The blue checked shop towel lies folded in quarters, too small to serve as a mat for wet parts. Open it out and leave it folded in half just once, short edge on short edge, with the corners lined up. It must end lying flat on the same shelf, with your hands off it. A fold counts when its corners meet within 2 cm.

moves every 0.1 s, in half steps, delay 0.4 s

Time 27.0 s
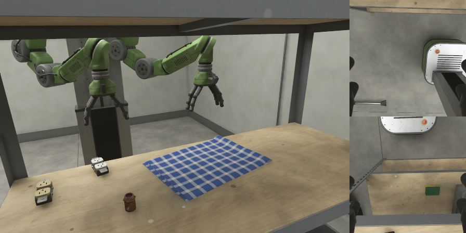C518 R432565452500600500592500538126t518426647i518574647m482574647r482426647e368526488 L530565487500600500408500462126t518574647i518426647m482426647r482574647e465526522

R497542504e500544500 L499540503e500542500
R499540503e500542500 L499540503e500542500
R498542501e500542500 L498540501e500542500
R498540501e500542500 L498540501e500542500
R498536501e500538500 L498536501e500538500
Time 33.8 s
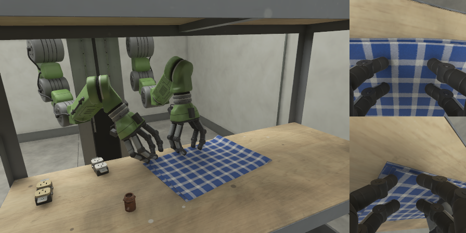C518 R480580408558582494537481591019t518482646i518517646m482517646r482483646e394560462 L508581419509598485583500555047t518531647i518469647m482469647r482531647e473552492

R499512503503500501500t501497501
R499512503t501496502 L501504502
Rt502495502
hold
Rt502494502
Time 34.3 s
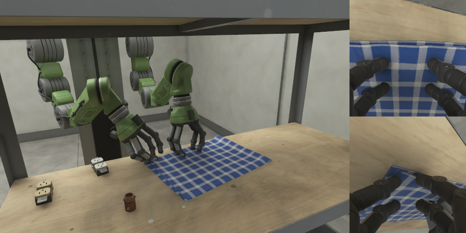C518 R480581408558581494537481591017t517485645i518518646m482518646r482482646e394562461 L508582419509598485583501555046t518531647i518469646m482469647r482531647e473553492

hold
Rt502493503
hold
Rt502493503 Li500500501
Rt502492503 Lt500496499i500506499m500506499r500494499
L502504504t500485496i500521494m500522494r500478494
L504504505t500473490i500537485m500537485r500463485
Rt502492503 L504502505t500469486i500542478m500541478r500459478
Rt502491503 L504500505t500479491i500526487m500526487r500474487
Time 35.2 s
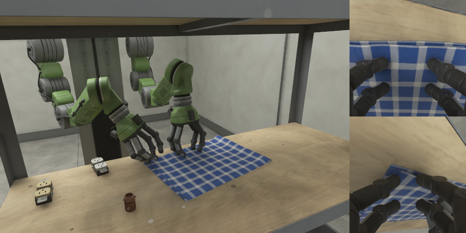C518 R480581408558581494536481591018t518484646i518518646m482518646r482482646e394562461 L508582420509598485583501555045t518530646i518469646m482470646r482530646e473553492

L504500505t500490498i500513497m500513496r500487496
Rt501490503 L504500505t500492499i500510498m500510497r500490497
L504502505t500500501i500500502m500500501r500500501
Rt501490503 L504504503t500507503i500489505m500489505r500511505
L504504503t500510504i500485507m500486506r500515506
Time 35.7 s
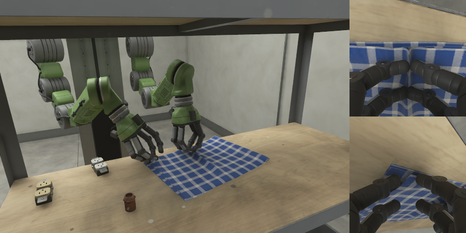C518 R480581408558581494537481591018t519484646i518518646m482518646r482482646e394562461 L509583420509598485583500555000t518510641i518495639m482495640r482505640e473553493

L504504503t500508504m500489505r500510505
Rt502490503 L504504505t500507503i500490504m500496502r500504502
Rt502489503 L504506505t500499500i500501500m500505498r500495498
L504506503t500490496i500514495m500518493r500482493
L504506503t500480491i500528486m500531485r500469485
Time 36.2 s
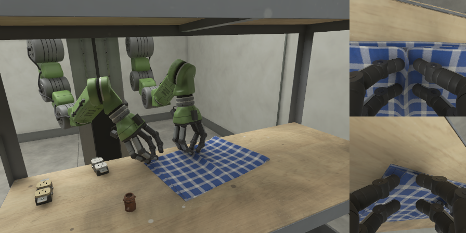C518 R480581408558581494537481591019t518483646i518518646m482518646r482482646e394562461 L511583421510598485583500555013t518516645i518487645m482482646r482518646e473553493

L504504505t500472484i500538475m500538475r500462475
Rt501489503 L504502505t500474484i500535475m500535475r500466475
L504502503r500466476
L504502503t500476485r500467476
Rt501488503 Lt500476486i500535476m500533476r500468477
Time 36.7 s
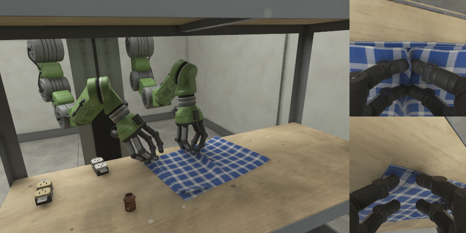C518 R480581408558581494537481591019t519483646i518518646m482518646r482482646e394562461 L512583422509598485583500555000t518509643i518493642m482495642r482505642e474553494

Li500534477m500533477r500469478
Lt500477486
Lt500478487i500533478m500531479r500470480
Lt500479488i500532480m500529481r500472482
L500502500i500532479m500530480r500471481
L504496500i500533479
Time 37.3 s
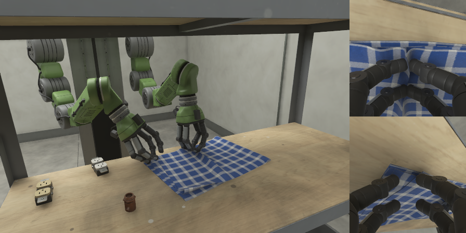C518 R480581408558581494537481591020t518482646i518518646m482518646r482482646e394562461 L513583423510598485583500555000t518507643i518493643m482495643r482505642e474553494

L513490498499500498500t500475485i500536475m500534476r500467477
Rt502489503 L521486499t500474484i500537474m500534475r500466476
L530482499498500496500i500537473m500535474r500466475
L539480499
L547482500497500499500
Rt501490503 L554488496497500499500
L558494497
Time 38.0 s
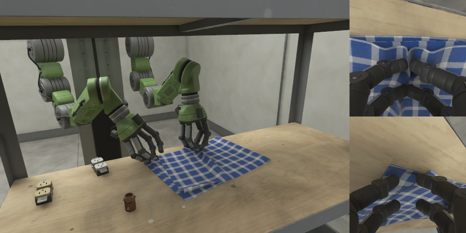C518 R480581408558581494537481591019t519482646i518518646m482518646r482482646e394562461 L518581422511598484583500555000t518508644i518493643m482495643r482504642e476552493

L561498498
L559502498
L552506497502500499500
L542510500503500501500
L530514499503500501500
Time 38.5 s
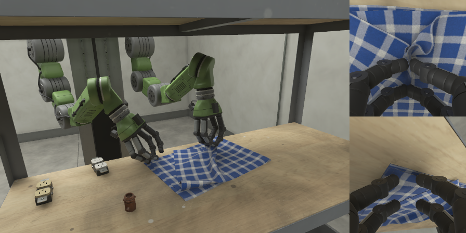C518 R480581408558581494537481591019t519483646i518518646m482518646r482482646e394562461 L531578422511598483583500555000t518508644i518493643m482495643r482504642e484549489

L521512499503500501500
L513508498
L504504500
hold
Rt501491502
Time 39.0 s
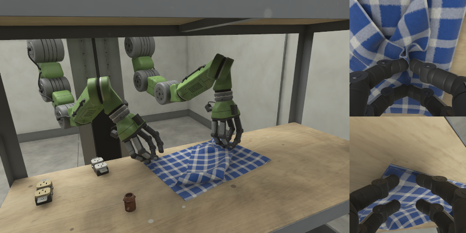C518 R480581408558581494537481591019t518483646i518518646m482518646r482482646e394562461 L543581422510598485583500555000t518508644i518493643m482495643r482504642e491547486

hold
hold
Rt501491503
hold
L497500499
hold
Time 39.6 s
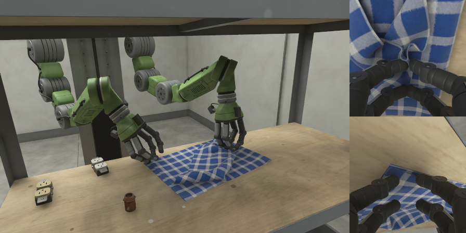C518 R480581408558581494537481591019t518483646i518518646m482518646r482482646e394562461 L544582422510598486583500555000t518508644i518493643m482495643r482504642e491547486

Rt501491504
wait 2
Lm500534475
Lt500483490i500527483m500524484r500477485
Lt500501499i500503498m500501498r500500499
Lt500515503i500485503m500483504r500518504
Rt502490503 Lt500517503i500481504m500481504r500519504
Li500482503
Lt500505501i500492501
hold
Lt500499500
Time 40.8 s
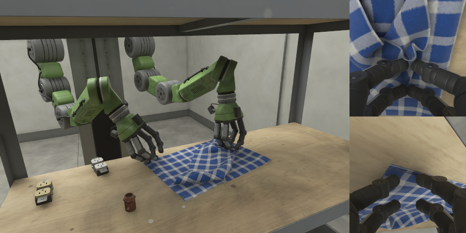C518 R480581408558582494537481591019t518483646i518518646m482518646r482482646e394562461 L544582421510598486583500555013t518517645i518487644m482487645r482513645e491547486

Lr500501500
Rt501490502
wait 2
L497494499t500501500
L497490499i500498500m500498500r500502500
L494482501499500498500
Rt501491503 L489476501496500497500t500502500i500498500m500498500r500502500
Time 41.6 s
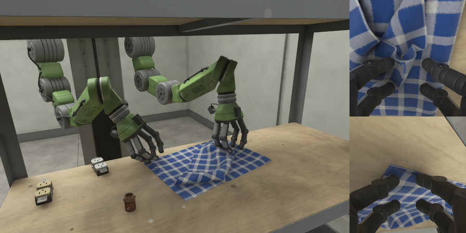C518 R480581408558581494537481591019t519483646i518518646m482518646r482482646e394562461 L544582421510598486583500555033t518524647i518476646m482476647r482524647e491547486

L474474501496500497500
Rt501491504 L457480503t500503500i500498500m500498500r500502500
Re505514496 L439486502499500498500i500498500r500502500
L426494502t500502500i500498500m500498500r500502500
L417498502t500502500i500498500m500498500r500502500
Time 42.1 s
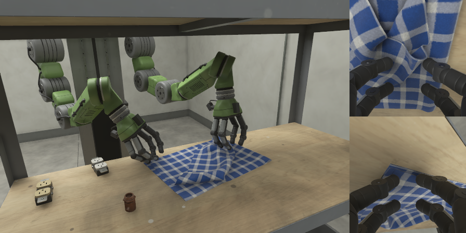C518 R480581408558582494537481591019t519483646i518518646m482518646r482482646e394562461 L541577422511598483583500555037t518527647i518473647m482473647r482527647e490546487

L416500500501500502500t500502500i500498500m500497500r500502500
L420502499i500498500r500502500e461510512
L428506497t500501500i500498500r500502500e469510508
L439508494504500503500e477504502
L454508491504500505500
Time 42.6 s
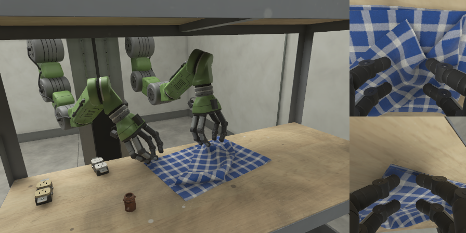C518 R480581408558581494537481591019t518483646i518518646m482518646r482482646e394563461 L523575422512598483583499555043t518530647i518471647m482471647r482529647e479549491

L469508490504500505500
L484506494
L494502496
hold
Rt502490502
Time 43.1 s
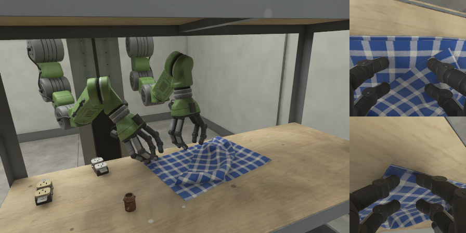C518 R480581408558581494537481591019t518483646i518518646m482518646r482482646e394563461 L508577421510598486583499556046t518531647i518469647m482469647r482531647e473550492

hold
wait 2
R496508502 L496502495
R498500501503502501500 L491504491
R498496496t501491503 L489506487499500498500
R501494493503502501500 L487508486
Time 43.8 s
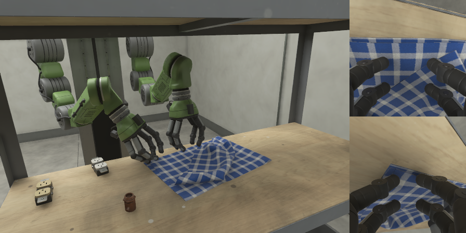C518 R480581408558581494537481591019t519483646i518518646m482518646r482482646e394563461 L508578420510598486583500555046t518531647i518469647m482469647r482531647e473550492

R506496484t500495502 L489508492497500499500
R508498479t500498501 L494504496
R507498481t500500501 L498504501
R505498487t499502500
R503498492t499503499
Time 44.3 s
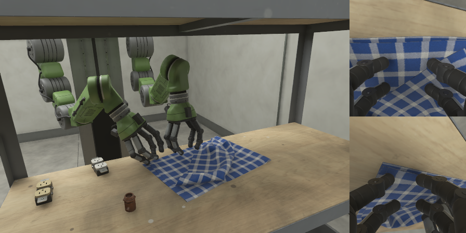C518 R481579405557582495538480590027t519475648i518518646m482518646r482482646e396561459 L505580417511598485583499555046t518531647i518469647m482469647r482531647e472551491

Rt499503499
Rt500503499
Rt500503499
hold
hold
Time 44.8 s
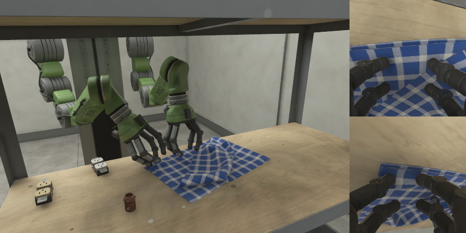C518 R483579403557582495538480590023t518479648i518518646m482518646r482482646e398559456 L506580417511598485583500555046t518531647i518469647m482469647r482531647e472551491

hold
hold
hold
R497500499e504506494 L497500499500498500500e501498497
R498498492e506504490 L496500497500496500500
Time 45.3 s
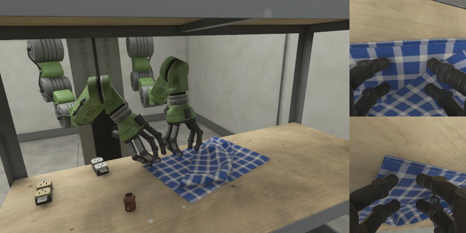C518 R483579403557582495538480590021t519481647i518518646m482518646r482482646e398559457 L506580417511598485583500555046t518531647i518469647m482469647r482531647e472551491

R499498485498498501500 L497500493500492500500
R500498482 L496500491500490500500
R500504487 L497504493500492500500
R498508492499498498500 L496508497499494498500
R496512497 L498508501
R497514499 L496510502
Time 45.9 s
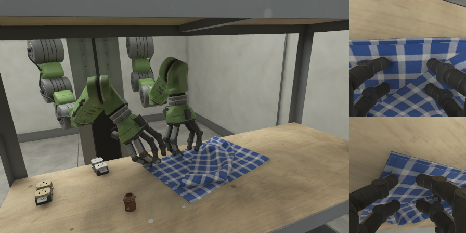C518 R483579400557582495537480591020t519481647i518518646m482518646r482482646e399559454 L505581415511598485580500560046t518531647i518469647m482469647r482531647e472551490

R498514501 L498508501
R497514504 L498506501
L499506503
R499514503t501497501
Li500498501
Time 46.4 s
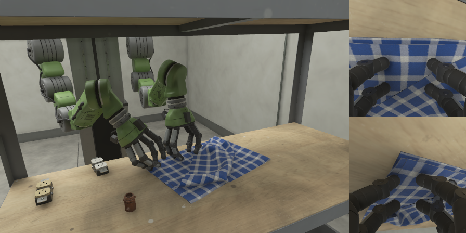C518 R483581398557582494536481591018t518484646i518518646m482518646r482482646e399562453 L505583415512598485579500562045t518531647i518470646m482469647r482531647e471552490

Rt502496502
Rt502495502
hold
Rt502494503
Rt502494503
Rt502493503 L499504503t500498500i500500501m500502500r500498500
L502504504t500492498i500510498m500511497r500489497
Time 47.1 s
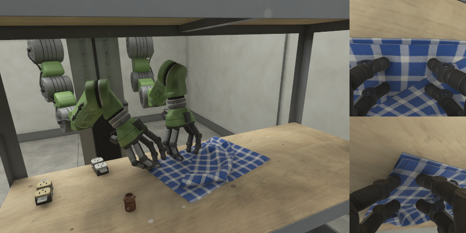C518 R483581398557582494536482591018t518484646i518518646m482518646r482482646e399563453 L505583415512598485579500562045t518531647i518470646m482469647r482531647e471552490

Rt502493503 L503504505t500483495i500523494m500524493r500476493
Rt502492503 L504504505t500473490i500538485m500537484r500464485
L504502505t500474489i500536483m500534483r500466484
Rt502491503 L504500505500500500500t500486496i500518493m500517494r500483494
L504502505t500491498i500509498m500510498r500490498
L504502505t500496500i500504501m500504500r500496500
Rt502491503 L504502505t500504502i500494504m500494503r500506503
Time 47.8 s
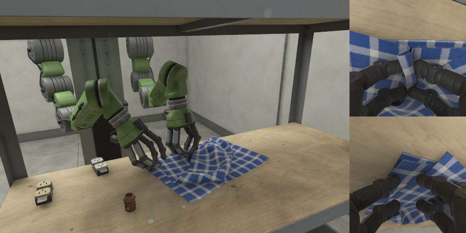C518 R483581398557582494536482591018t518484646i518518646m482518646r482482646e399563453 L506583415512598485579499562000t518511641i518495638m482495638r482505639e471552490

Rt502490502 L506504504t500509503i500486506m500486505r500513505
L506504504t500508504i500488505m500487505r500511505
Rt502490503 L504506503t500508503i500488504m500490503
L504508503t500503502i500494503m500499501r500500501
L504508503t500496499i500506499m500512496r500489496
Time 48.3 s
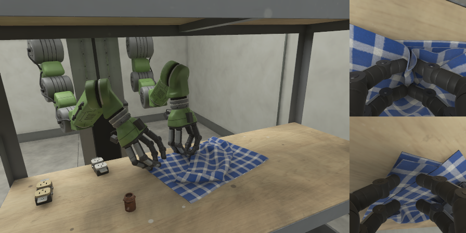C518 R483581398558582494536481591019t519483646i518518646m482518646r482482646e399563453 L507584416512598485579500562006t518512644i518490643m482489644r482511644e472552491

L504508505t500487495i500519492m500525490r500476489
L504508505t500477488i500534481m500536479r500465479
Rt501490503 L504504505t500474485i500536475m500535475r500465475
R497516504 L504504505t500475485m500536475r500464475
L504504505i500536474r500464474
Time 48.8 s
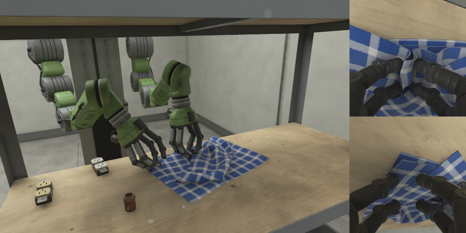C518 R483581398558582494536481591019t519483646i518518646m482518646r482482646e399563453 L508584417512598486579500562001t518510643i518493643m482492643r482507643e472552491

Lt500475484m500536474
Lt500475485
Rt502489503
hold
Lm500536475
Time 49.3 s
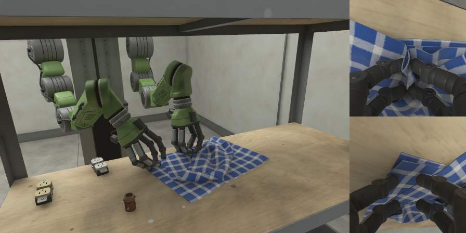C518 R483581398557582494536481591020t518482646i518518646m482518646r482482646e399563453 L509584418512598485579500562000t519508643i518492643m482492643r482507643e473552492

R498508501 L501502502i500536475
R498500501 L501498502
R498490501 L499494503i500537474m500537474
R498484501501502502500t501492502 L498492501i500536475m500536475r500464475
R496480502t500496500 L496490502t500477486i500535476m500535477r500466476
R495478504t499503499i500502500m500502500r500498500 L496490502t500477487i500534478m500534478r500467478
R495484507502502499500t499507498 L497492504t500483491i500526485m500526485r500475485
R493492508502504499500t499505498i500503500m500503500r500497500 Lt500498499i500506497m500506497r500494497
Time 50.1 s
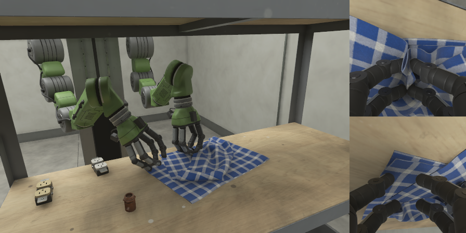C518 R483579398557582494537481591029t520473649i518518646m482518646r482482646e400562452 L510583418512598486579499562000t519508643i518493643m482492643r482507643e473552492

R493496508 Lt500508503i500491503m500492503r500508503
R493496508499504498500t499499499i500503500m500503500r500497500 L498498501t500509503i500489503m500490503r500510503
R493496508499504498500 Lt500513502i500484503m500486503r500515503
R491498509502504499500t500497500i500503500m500503500r500497500 Lt500504500i500494501m500494501r500506501
R491498509502504499500 Lt500505500i500494500m500493500r500507500
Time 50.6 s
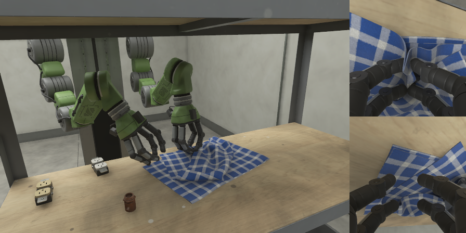C518 R482576400557582494539480590026t519479647i518521646m482521646r482479646e400561453 L510582418512598486579500562007t519513645i518490645m482489645r482510645e473551492

R493498508502506499500t500497500i500503500m500503500r500497500 Lt500502500m500497500r500503500
R493498512500508500500 L499494503497500499500t500505500i500495500m500494500r500506500
R492496515500510500500t500498500i500503500m500503500r500497500 L499486503t500503500i500497500m500497500r500503500
R492496521499514498500 L503476505496500497500t500504500i500496500m500496500r500504500
R497494526497520499500t500498500i500502500m500502500r500498500 L508470507496500495500r500503500
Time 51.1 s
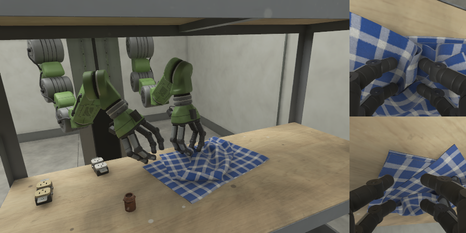C518 R480575401557582492543479588033t518475646i518524647m482524647r482476647e398563455 L509581418512598486579500562028t519522646i518478646m482478646r482522646e473551492

R507494528498522501500 L522470509494500496500t500502500m500497500r500503500
R518496529499520503500 L539476512495500498500
R530498526502518504500 L558486514496500497500i500499500m500499500
R540498523502516504500 L570494517
R542498522501516502500 L576496519499500498500
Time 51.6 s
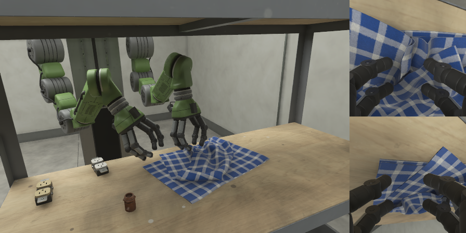C518 R480574407555581482557480580040t518472646i518528647m482528647r482472647e397566461 L513575419515597481579500562038t519527646i518473646m482473647r482527647e473550493

R542496522501514502500 L576496519498500496500
R540494523501514502500 L573496518496500497500
R541496525500514500500 L570494517
R541498525500512500500 L556496515
R540500523500508500500 L539498512499500498500
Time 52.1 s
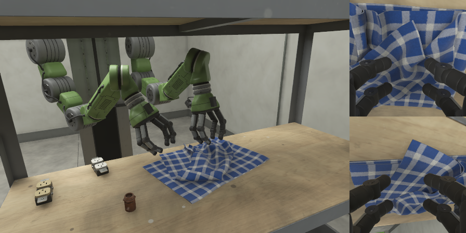C518 R490574412550583475568481571040t518472646i518528647m482528647r482472647e404564464 L531574423516597480579500562039t519528646i518472646m482472647r482528647e481549492

R540500523 L519500507
R537502522 L504500503
R527502518 L498500501
R517500512
hold
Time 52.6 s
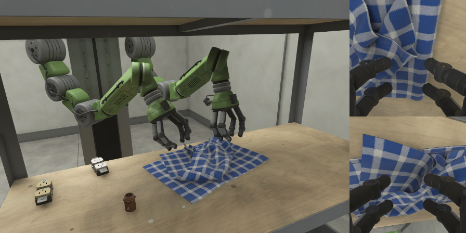C518 R502574418547584471574481564040t518472646i518528647m482528647r482472647e412560466 L545574426516596478579501561039t519528646i518472646m482472647r482528647e488547492

hold
R496498502
hold
L496498502
hold
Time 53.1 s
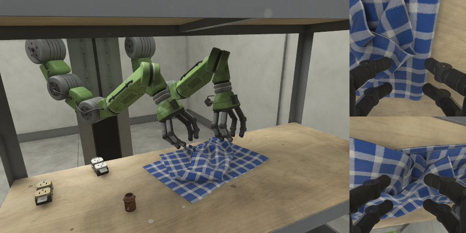C518 R507574421547583471574481565040t518472646i518528647m482528647r482472647e415559467 L545574426516596478579500562039t519528646i518472646m482472647r482528647e488548492

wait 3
R498498501501504502500t500501500 L496498500499504498500
R499500498500506504500t500502500i500498500m500498500r500501500 L495498498502508499500
R501500497499508507500t500505499i500492498m500492498r500508498 L496500495503516501500
R505500496497512508500t500501500i500498500m500498500r500502500 L497500493503524501500
R506498495498514510500t500505499i500493498m500493498r500507498 L496502491503530501500
R506498495497516512500t500512497i500484495m500484495r500516495 L496502491503534501500
R505498496495518513500t500500501i500499500m500499500r500501500 L496502491500534500500
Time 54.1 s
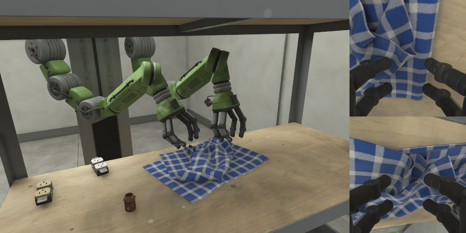C518 R507575420544585470576483562037t518473646i518527647m482527647r482473647e417557467 L545574426516596479581500558039t519528646i518472646m482472647r482528647e489547491

R504500494495518513500t500505499i500493499m500493499r500507499 L496502491500534500500
R505504496497516512500t500496502i500508503m500508503r500492503 L496502491500532500500
R505504496497514508500i500506502m500506502r500495502 L497506493500526500500
R501508497496510506500r500494502 L496512495500518500500
R499512498 L495516498500512500500
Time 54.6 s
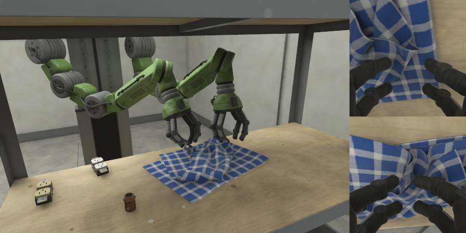C518 R509575418528588461587494550020t518480645i518516644m482516644r482483644e424551467 L544575423508597477596499529039t519528646i518472646m482472647r482528647e491546489

R498514501498502501500 L496516500
R496512502 L496516502
R496510502500500500500 L496512502
L496506502
R498500501
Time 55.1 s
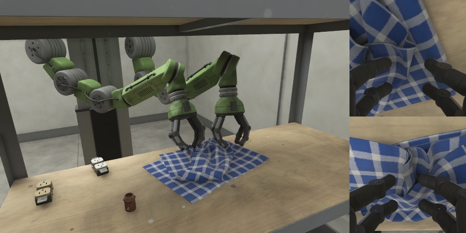C518 R510578417520588458590500543027t518478647i518522646m482522646r482479646e427548468 L544579421504597476599500513039t519528646i518472646m482472647r482528647e492548489

hold
L498498501
hold
hold
hold
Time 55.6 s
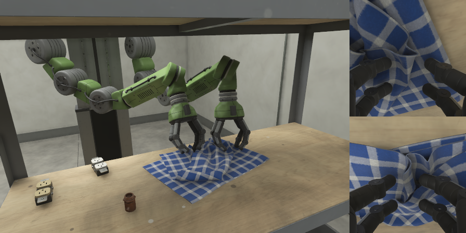C518 R510580417520588458590500543027t518478647i518522646m482522646r482478646e427548468 L544581421504597476599500514039t519528646i518472646m482472647r482528647e492549489

hold
R496498500
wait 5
Rt500505500i500496500m500496500r500505500 Lt500495500i500505500m500505500r500495500
hold
Rt500505500i500496500m500496500r500505500 Lt500495500i500505500m500505500r500495500
Rt500505500i500496500m500496500r500505500 Lt500495500i500505500m500505500r500495500
Rt500505500i500496500m500496500r500505500 Lt500495500i500505500m500505500r500495500
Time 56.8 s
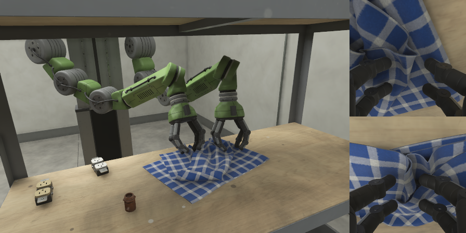C518 R509580417520588458590500543026t518480647i518521646m482521646r482479647e427548468 L544581421504597476599500514037t519526646i518473646m482473647r482527647e492549489

Rt500505500i500496500m500496500r500505500 Lt500495500i500505500m500505500r500495500
Rt500505500i500496500m500496500r500505500 Lt500495500i500505500m500505500r500495500
Rt500505500i500496500m500496500r500505500 Lt500495500i500505500m500505500r500495500
Rt500505500i500496500m500496500r500505500 Lt500495500i500505500m500505500r500495500
Rt500505500i500496500m500496500r500505500 Lt500495500i500505500m500505500r500495500
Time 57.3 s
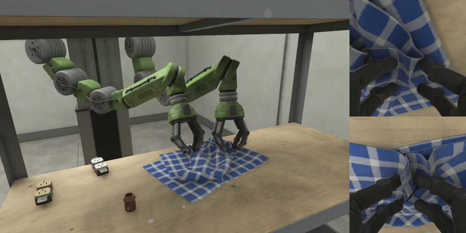C518 R509580417520588458590500543011t518488647i518515646m482515646r482487647e427548468 L544581421504597476599500514021t519518646i518481646m482481647r482519647e492549489

Rt500505500i500495500m500496500r500505500 Lt500495500i500505500m500505500r500495500
Rt500506500i500495500m500496500r500505500 Lt500495500i500505500m500505500r500495500
Ri500494499m500495500r500506500 Lt500495500i500505500m500505500r500495500
Rt500503499i500497499m500495500 Lt500495500i500505500m500505500r500495500
Rm500493499 Lt500494500i500506500m500505500r500495500
